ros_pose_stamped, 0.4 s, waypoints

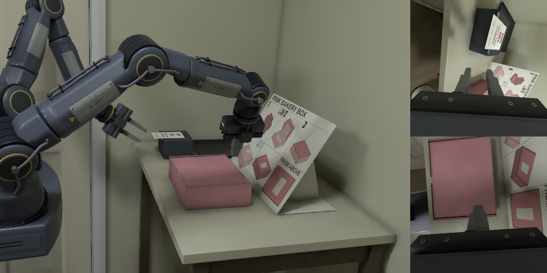R 654 -69 165, 6 43 -90, 99 -10 2, 0. L 477 326 106, 83 -1 -55, 55 8 83, 30. Base. Camera 90 -1197 587, 37 88 -29, 93 -36 6
right_pose: {position: {x: 0.6535, y: -0.0693, z: 0.1649}, orientation: {x: -0.723, y: -0.654, z: -0.171, w: 0.143}}
right_gripper: {position: 0.0000}
left_pose: {position: {x: 0.4766, y: 0.3260, z: 0.1062}, orientation: {x: 0.597, y: 0.648, z: 0.317, w: 0.350}}
left_gripper: {position: 0.0295}
base: {forward: 0.0000, left: 0.0000, turn_left: 0.000}

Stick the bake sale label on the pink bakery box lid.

right_pose: {position: {x: 0.6536, y: -0.0691, z: 0.1652}, orientation: {x: -0.722, y: -0.655, z: -0.172, w: 0.143}}
right_gripper: {position: 0.0001}
left_pose: {position: {x: 0.4939, y: 0.3906, z: 0.1074}, orientation: {x: 0.557, y: 0.570, z: 0.451, w: 0.402}}
base: {forward: -0.0001, left: 0.0000, turn_left: 0.000}
